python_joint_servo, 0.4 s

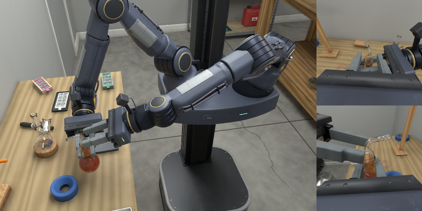R joints 51 24 -25 115 99 73 25, 378 -525 139, 96 5 -28, 5 -100 0, 26. L joints -47 83 24 49 48 19 88, 369 -512 193, -4 -95 -31, -100 4 0, 40. Torso joints 534. Camera 956 -399 755, -77 12 -63, 16 99 -2
right.servo_j([0.898, 0.417, -0.441, 2.014, 1.722, 1.276, 0.434])
right.gripper.move(0.026)
left.servo_j([-0.818, 1.444, 0.423, 0.854, 0.839, 0.323, 1.537])
left.gripper.move(0.040)
torso.move(0.534)

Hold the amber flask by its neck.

right.servo_j([0.894, 0.424, -0.436, 1.991, 1.773, 1.245, 0.454])
right.gripper.move(0.000)
left.servo_j([-0.689, 1.247, 0.496, 1.134, 0.860, 0.274, 1.467])
